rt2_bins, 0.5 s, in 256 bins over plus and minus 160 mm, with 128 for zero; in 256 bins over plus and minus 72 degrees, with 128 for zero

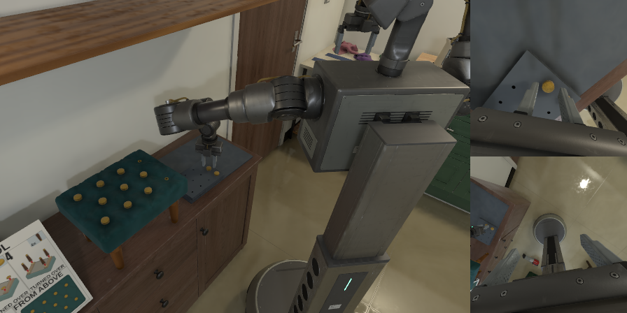R 381 -70 581, 0 0 -100, 0 -100 0, 110. L 390 444 56, 0 0 -100, -31 -95 0, 37. Base. Camera -652 525 970, 76 -14 -64, -14 -99 6

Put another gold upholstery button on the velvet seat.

0 128 128 128 128 128 128 0 128 128 116 128 128 128 170 128 128 128
